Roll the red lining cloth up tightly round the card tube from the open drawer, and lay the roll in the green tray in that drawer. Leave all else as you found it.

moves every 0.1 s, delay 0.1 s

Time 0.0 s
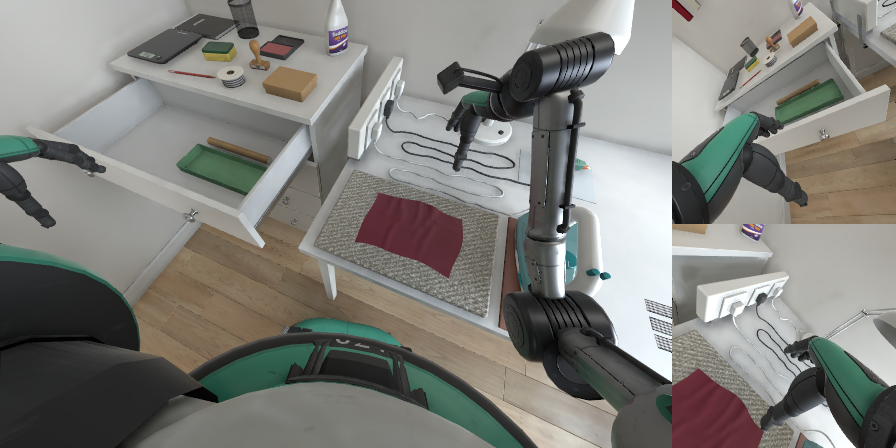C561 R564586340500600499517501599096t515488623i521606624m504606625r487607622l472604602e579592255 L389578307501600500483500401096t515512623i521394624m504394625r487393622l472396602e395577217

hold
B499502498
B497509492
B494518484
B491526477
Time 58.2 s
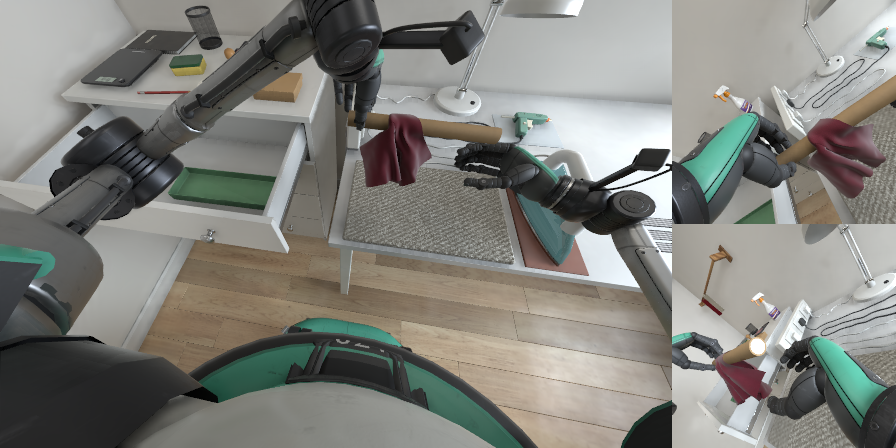C561 R565585323402517507507500600055t515512624i521582625m504582625r487582622l472585609e611583212 L514564335502599514479514403020t515472624i521438626m504437625r487442622l473441609e432559303

R482496508500494502500
R479495510500493503500t500505500i500495500m500495500r500495500l500495500 L500500500
R480495509500493503500t500504500i500495500m500495500r500495500l500495500e497504521
R480495508500493503500t500504500i500495500m500496500l500495500e497503519
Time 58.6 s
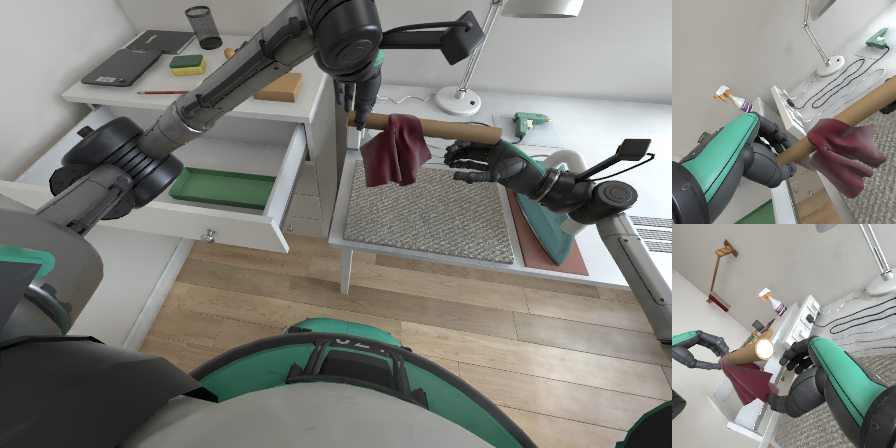C561 R558584326401513498498500600044t515517624i521577625m504576625r487577622l472579609e609585220 L514564335502599514479514403020t515472624i521438626m504437625r487442622l473441609e432559303

R481496506500495502500r500497500
R483498503500497501500t500503500
R484500500t500509499i500496500m500498500
R485501499t500501500i500499500m499500500
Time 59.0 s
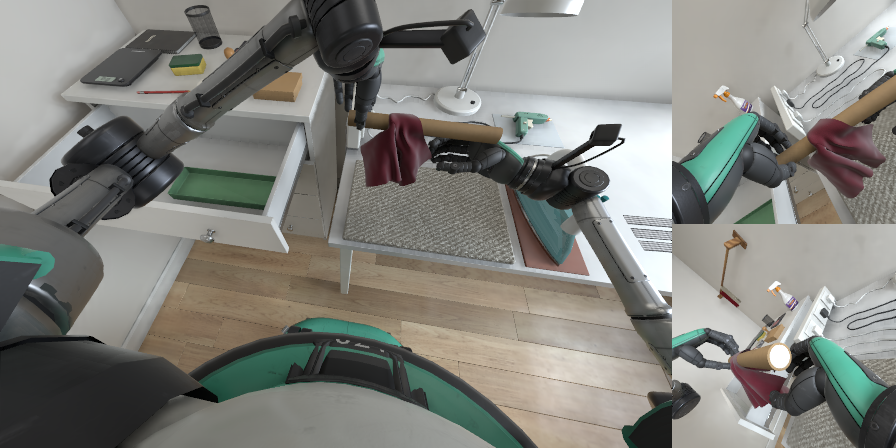C561 R550583328401511491491500600036t515521624i521572625m504573625r487573622l472575609e608586225 L514564335502599514479514403020t515472624i521438626m504437625r487442622l473441609e432559303

R486501499i500501500 Lt501487497m501501501r501504498
R491501499m500501500
hold
Lr500502499
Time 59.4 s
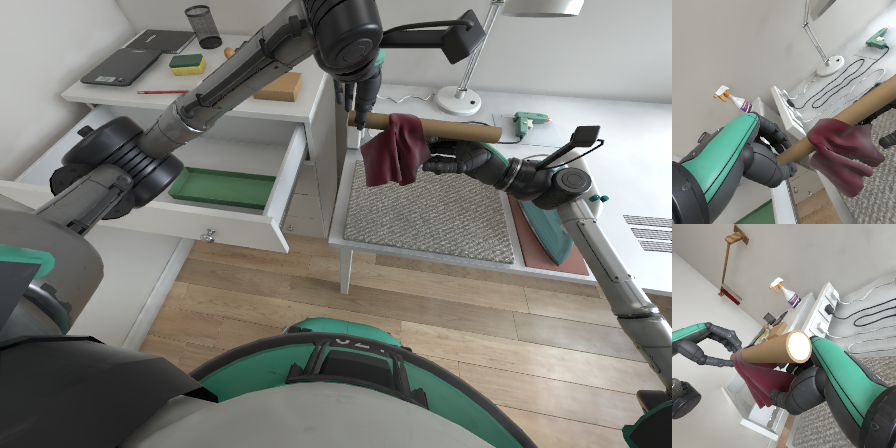C561 R545583328401511491491500600035t515522624i521572625m504573625r487573622l472575609e607587225 L514564335502599514479514403020t515473625i521438626m504437626r488442621l473441609e432559303

hold
Rt500502500i500498500m500498500r500497500l501497500
Rt500505500i500495500m500495500r500495500l501495500
R499500499r500495500l500495500
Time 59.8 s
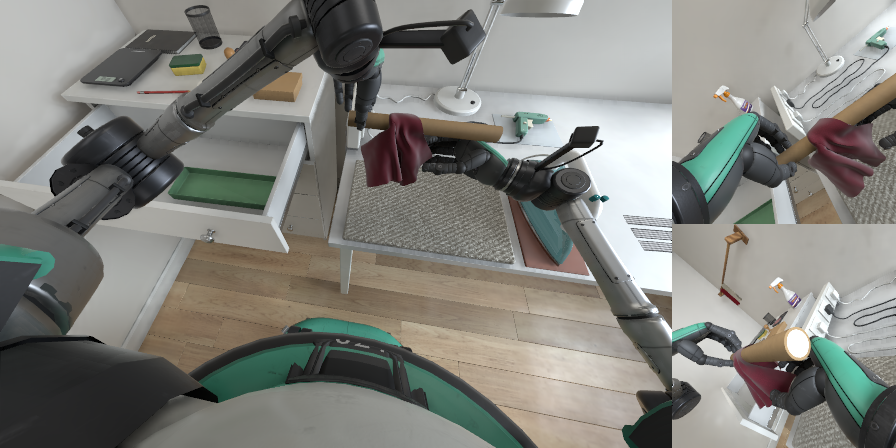C561 R545583328401511491491500600034t515523624i521572625m504572625r487572622l472573609e607587225 L514564335502599514479514403020t515473625i521438626m505437626r487442621l473441609e432559303

R498500499t500504500i500495500m500495500r500495500l500495500
R498499500t500503500i500495500m500495500r500495500l500495500
Rt500503500i500495500m500495500r500495500l500495500
Rt500504500i500495500m500495500r500495500l500495500
